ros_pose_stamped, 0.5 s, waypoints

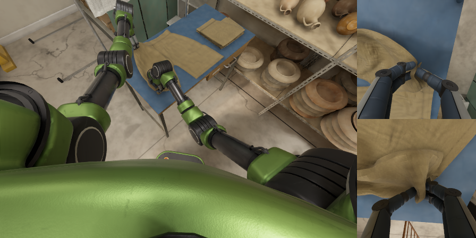R 547 219 816, 0 0 -100, -45 -90 0, 1, tips 0 -7 139, 12 11 142, -12 11 142. L 784 414 904, -6 -8 -100, 67 74 -10, 0, tips 0 6 141, 12 -10 145, -12 -11 145. Base. Camera 90 11 1549, 35 6 -94, 16 -99 0
right_pose: {position: {x: 0.5470, y: 0.2191, z: 0.8159}, orientation: {x: 0.974, y: -0.229, z: -0.002, w: 0.001}}
right_gripper: {position: 0.0009}
right_thumb: {thumb_x: 0.0000, thumb_y: -0.0069, thumb_z: 0.1388}
right_index: {index_x: 0.0115, index_y: 0.0114, index_z: 0.1422}
right_middle: {middle_x: -0.0115, middle_y: 0.0107, middle_z: 0.1425}
left_pose: {position: {x: 0.7837, y: 0.4137, z: 0.9037}, orientation: {x: -0.360, y: -0.932, z: 0.047, w: 0.015}}
left_gripper: {position: 0.0000}
left_thumb: {thumb_x: 0.0000, thumb_y: 0.0056, thumb_z: 0.1412}
left_index: {index_x: 0.0115, index_y: -0.0097, index_z: 0.1449}
left_middle: {middle_x: -0.0115, middle_y: -0.0108, middle_z: 0.1453}
base: {forward: 0.0000, left: 0.0000, turn_left: 0.000}

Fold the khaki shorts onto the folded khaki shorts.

right_pose: {position: {x: 0.5498, y: 0.2254, z: 0.8142}, orientation: {x: 0.974, y: -0.228, z: -0.002, w: -0.001}}
right_gripper: {position: 0.0000}
right_thumb: {thumb_x: 0.0000, thumb_y: 0.0024, thumb_z: 0.1363}
right_index: {index_x: 0.0115, index_y: -0.0002, index_z: 0.1405}
right_middle: {middle_x: -0.0115, middle_y: -0.0009, middle_z: 0.1397}
left_pose: {position: {x: 0.7812, y: 0.4106, z: 0.9041}, orientation: {x: -0.360, y: -0.932, z: 0.047, w: 0.015}}
left_thumb: {thumb_x: 0.0000, thumb_y: -0.0084, thumb_z: 0.1338}
left_index: {index_x: 0.0115, index_y: 0.0060, index_z: 0.1379}
left_middle: {middle_x: -0.0115, middle_y: 0.0057, middle_z: 0.1379}
base: {forward: -0.0002, left: 0.0001, turn_left: 0.000}
